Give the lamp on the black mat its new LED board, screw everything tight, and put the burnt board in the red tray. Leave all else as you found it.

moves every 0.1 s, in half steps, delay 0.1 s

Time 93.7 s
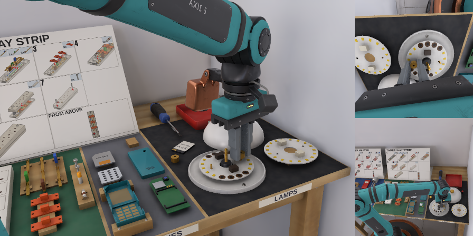C523 R527585393500600500418500443017

hold
R498498499500492500500
R498498499500454500500
R498496499500408500500
R498496499500372500500
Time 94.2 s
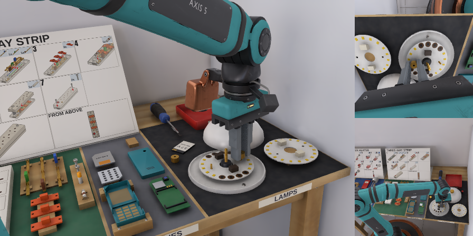C523 R527585393500600500421500439016

R498496499500354500500
R498494499500348500500
R499494498500346500500
R499494498500346500500
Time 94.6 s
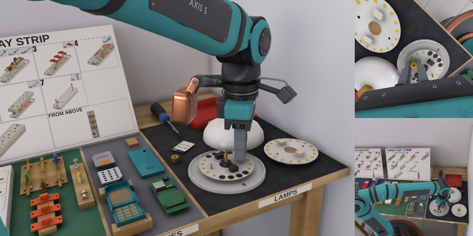C523 R527585393500600500481500402016

R499492498500354500500
R499492498500392500500
hold
hold
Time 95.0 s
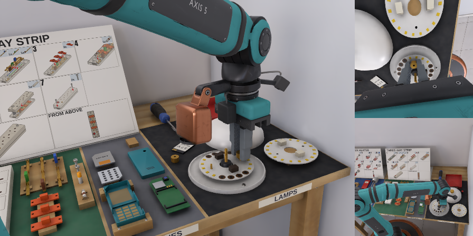C523 R527585393500600500555500417016

hold
hold
R498498499500498500500
hold
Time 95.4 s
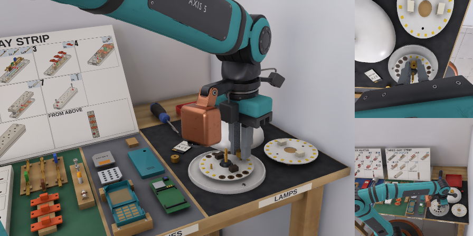C523 R527584393500600500564500424016

hold
R499482498500502500500
R498464499500504500500
R493446504500514500500
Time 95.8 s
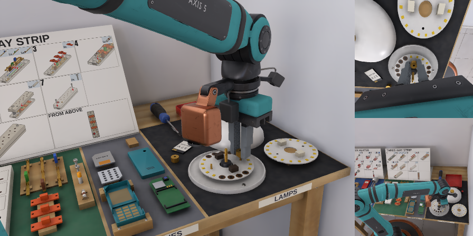C523 R527583393500600500565500424016

R482442511500524500500
R457456531500534500500
R431472550500542500500
R406488570500546500500
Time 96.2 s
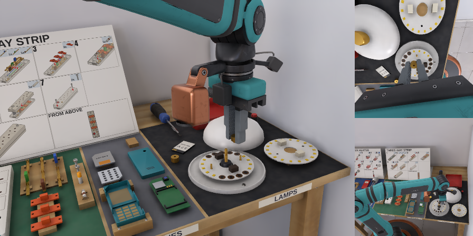C523 R522575396500600500552500414016

R390496582501546502500
R382498587501546502500
R377498590501548502500
R379498589502548501500
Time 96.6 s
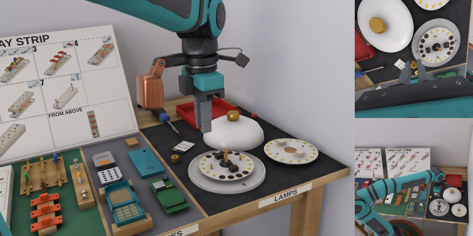C523 R507575408500600499531499405016

R383502584502548501500
R402524569502546501500
R426548553501544502500
R455570532501536502500
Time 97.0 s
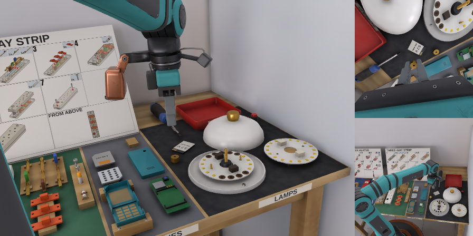C523 R490576420501600499506499400016

R476578516501528502500
R491568503
R496548499
R499526498
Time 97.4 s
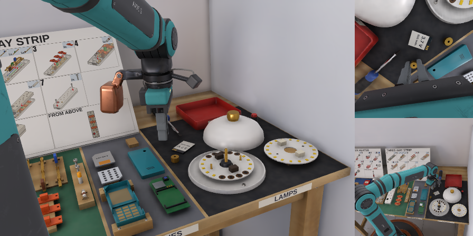C523 R486588423500600500491500400016

hold
hold
hold
R501500498500500500512
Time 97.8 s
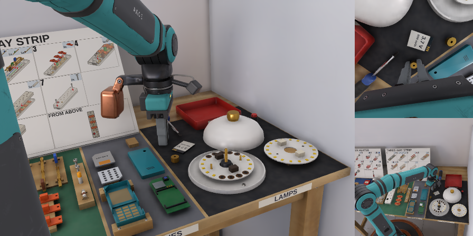C523 R486590423500600500491500400016

hold
hold
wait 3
R501482498
R501462498
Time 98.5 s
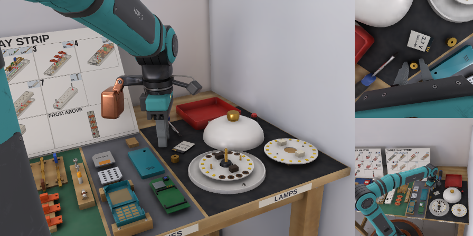C523 R486590423499600500491500400028

R504434495501494496500
R510414488500488494500
R531422468499478489500
R552440445500472485540
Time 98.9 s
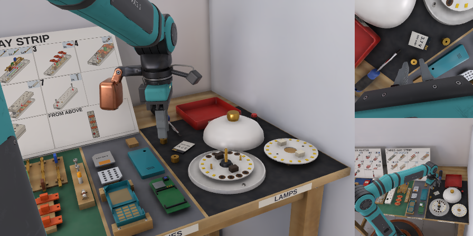C523 R486583423501600500493500400028

R574466420501468484540
R587482405501466482540
R596492397501466482530
R601496395501466482500
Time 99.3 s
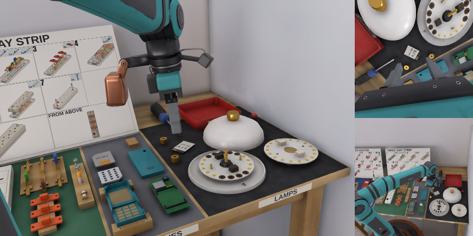C523 R498575411509600502512501401080

R598498396503466482500
R593500401503466482500
R577506417505468483500
R559518436503474484500
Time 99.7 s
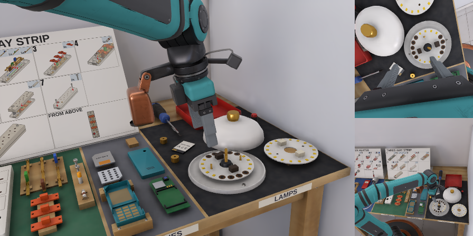C523 R511575397516598506528501404081

R537536461502482488500
R519552479
R507554492
R501546496
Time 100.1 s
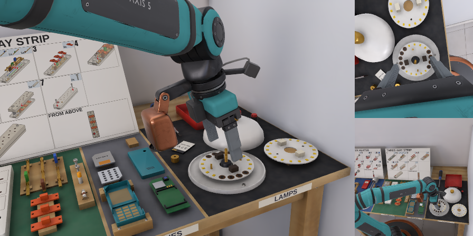C523 R519580390522597509539500408081

R499530498
hold
hold
hold
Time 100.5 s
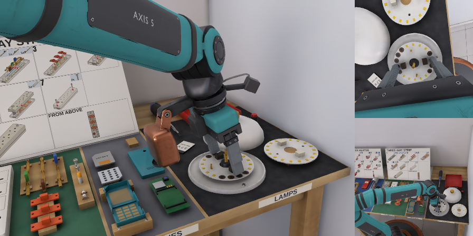C523 R519586389523597509539500408081

hold
R501498498502500501473
hold
hold
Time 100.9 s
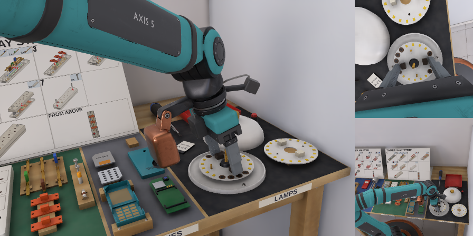C523 R519586389522597510539500408067

hold
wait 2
R498486499
R498472499
R498452499
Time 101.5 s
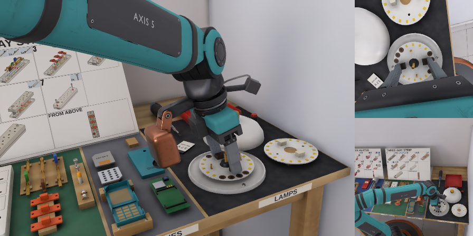C523 R519586389522597510539500408067

R500436500
R498426506500502500500
R499426516500504500500
R497444545500506500500
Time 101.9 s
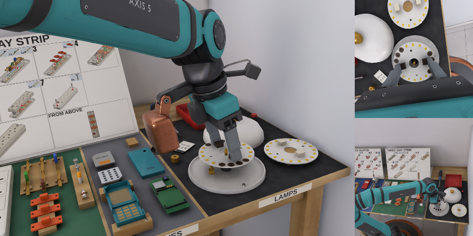C523 R519578390522597510539500408067

R496466576500508500500
R494486609500508500500
R492494629500510500500
R491496639500508500500
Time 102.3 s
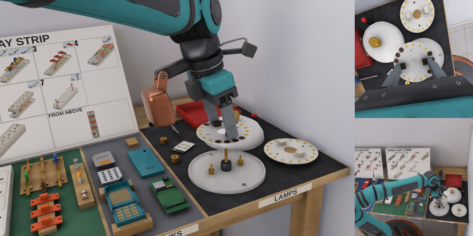C523 R519571399523597509536500407067

R490498643500508500500
R492498644501508498500
R492498644502508499500
R492498644502508501500
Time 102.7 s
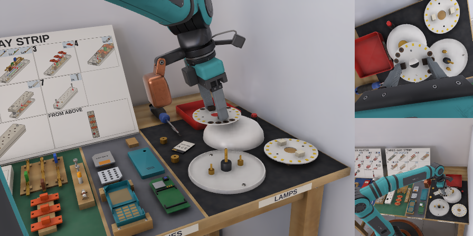C523 R518570421523597507531499405067

R490498643502508501500
R491500641502508501500
R492504636502508501500
R493522613502508501500
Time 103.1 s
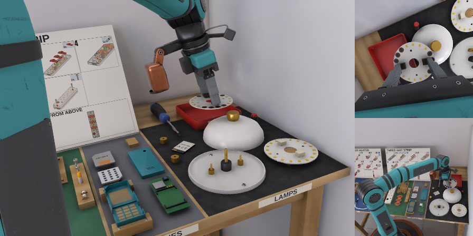C523 R516571444523597506526500404067

R495544586500508500500
R497552551501506498500
R498548527501506498500
R500532508
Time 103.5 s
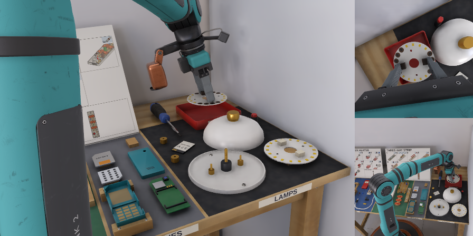C523 R515576460524597505522499402067

R500516500502502501500
R501506498
hold
hold
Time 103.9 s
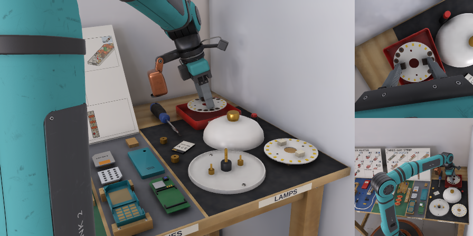C523 R515580461524597505521500402067

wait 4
R501496496
hold
hold
R501508498
R501520498
R501532498
